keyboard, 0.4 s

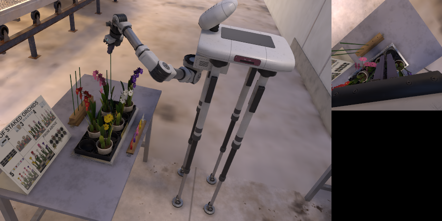R -251 681 1413, -28 94 20, 59 0 81, 4. Base. Camera 1107, 8 61 79, 99 -13 0

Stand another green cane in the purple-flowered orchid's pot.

> d82 r21 s23 q7 x4
